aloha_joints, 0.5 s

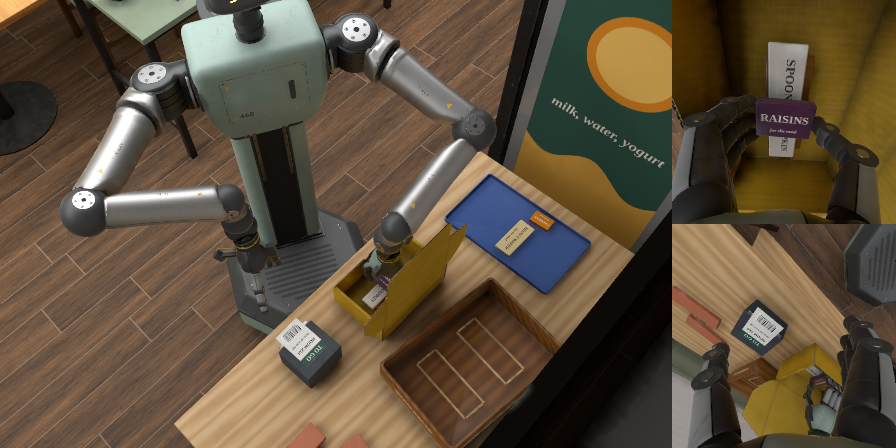R joints 96 37 -108 130 -71 -22 16, 446 -120 201, 29 9 -95, -93 27 -26, 126, tips 0 -75 145, 23 74 147, 0 74 147, -23 74 147. L joints 77 39 -107 102 -67 -15 0, 459 192 51, -1 -1 -100, 88 48 -1, 60, tips 0 40 145, 23 -38 147, 0 -38 147, -23 -37 146. Torso joints 794. Base. Camera 1194 -83 1646, -51 10 -85, 28 96 -5
[1.338, 0.677, -1.862, 1.779, -1.170, -0.259, 0.001, 0.48, 0.000, 0.040, 0.145, 0.023, -0.038, 0.147, 0.000, -0.038, 0.147, -0.023, -0.037, 0.146, 1.684, 0.644, -1.883, 2.277, -1.242, -0.392, 0.275, 1.00, 0.000, -0.075, 0.145, 0.023, 0.074, 0.147, 0.000, 0.074, 0.147, -0.023, 0.074, 0.147, 0.794, 0.000, 0.000, 0.000]

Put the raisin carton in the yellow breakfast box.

[1.334, 0.676, -1.865, 1.779, -1.166, -0.270, 0.001, 0.51, 0.000, 0.042, 0.145, 0.023, -0.039, 0.147, 0.000, -0.039, 0.147, -0.023, -0.038, 0.146, 1.683, 0.644, -1.883, 2.275, -1.241, -0.391, 0.273, 1.00, 0.000, -0.075, 0.145, 0.023, 0.074, 0.147, 0.000, 0.074, 0.147, -0.023, 0.074, 0.147, 0.794, 0.000, 0.000, 0.000]
